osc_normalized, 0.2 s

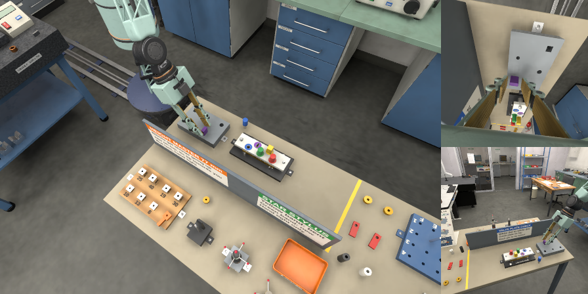R 229 -936 77, 30 -36 -88, 76 65 0, 42. Base. Camera 204 -1533 930, 7 49 -87, 96 -26 -6

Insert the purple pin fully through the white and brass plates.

[0.000, 0.000, -0.044, 0.004, 0.001, -0.012, 0.83, 0.000, 0.000, 0.000]
